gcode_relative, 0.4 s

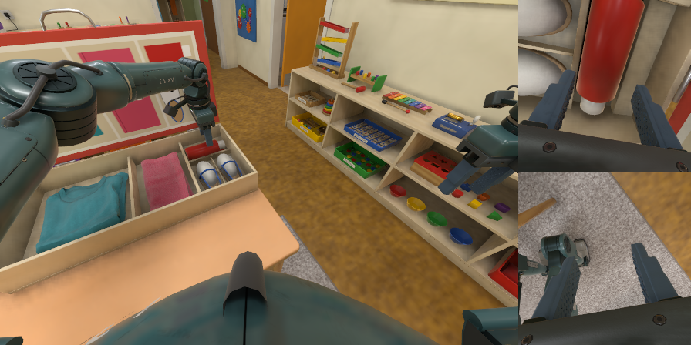R 321 -400 180, 1 1 -100, -3 -100 -1, 51. L 654 148 85, 11 4 -99, 89 44 11, 56. Base. Head -3 45. Camera 110 -4 449, 70 -4 -71, -5 -100 0

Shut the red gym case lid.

T2 G91 G1 X-16.0 Y-1.0 Z40.6 A1.4 B-2.6 C-0.1 S55.9
